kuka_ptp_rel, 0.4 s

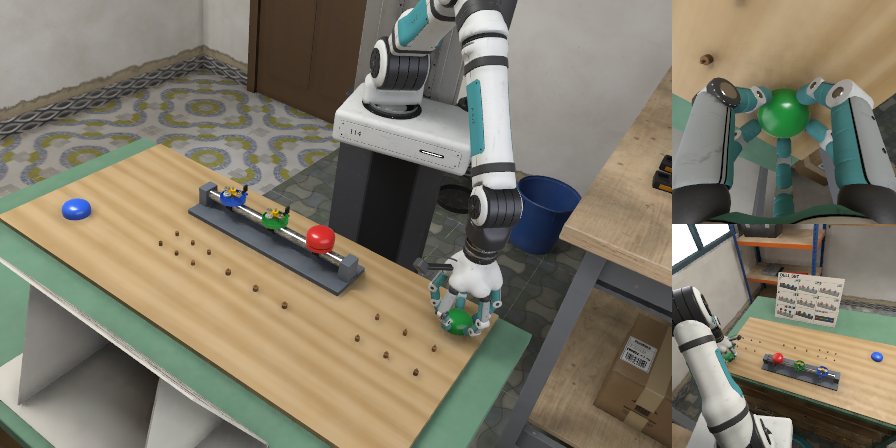R joints -33 37 102 0 41 -118, 515 293 34, 0 0 -100, -87 50 0, 52, tips 0 -33 147, 33 -11 147, 20 27 147, -20 28 147, -33 -11 147. Torso joints 602. Base. Camera 1396 268 812, -78 -21 -58, -34 93 12

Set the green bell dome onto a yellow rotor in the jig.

PTP_REL {A1 0.03, A2 0.02, A3 -0.08, A4 0.00, A5 0.08, A6 -0.03}
GRIP(33.1)
SET_thumb({thumb_x 0.0, thumb_y 12.7, thumb_z -5.2})
SET_index({index_x -16.9, index_y 5.5, index_z -8.0})
SET_middle({middle_x -10.1, middle_y -14.5, middle_z -8.0})
SET_ring({ring_x 10.5, ring_y -15.9, ring_z -8.9})
SET_little({little_x 17.0, little_y 5.5, little_z -7.9})
